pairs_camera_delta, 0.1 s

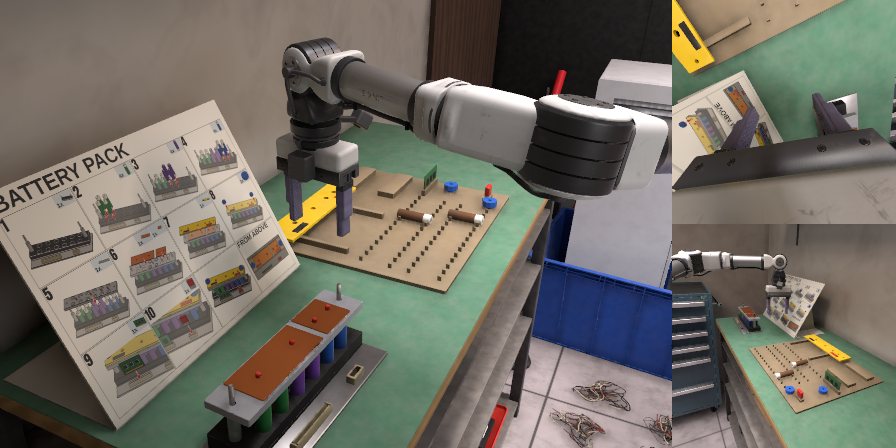R -24 -8 953, 2 88 47, 81 26 -53, 76. Base. Camera 557, 0 -89 -45

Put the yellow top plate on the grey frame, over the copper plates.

position x=-6 y=-17 z=+68 rotation rx=-0.1 ry=-1.8 rz=-0.3
